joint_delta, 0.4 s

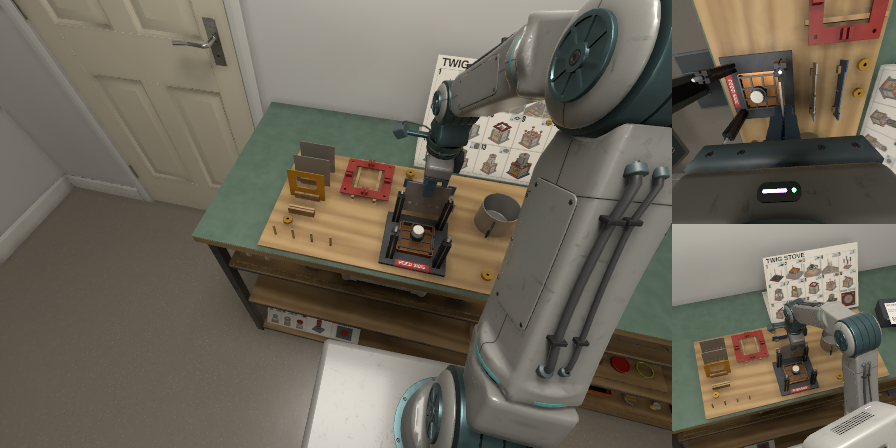R joints 2 24 11 111 -6 46 -75, 518 56 151, 0 0 -100, 100 -5 0, 2. Torso joints 528. Camera -5 164 710, 57 11 -81, 19 -98 0

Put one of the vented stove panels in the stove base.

R494541493519486439511501
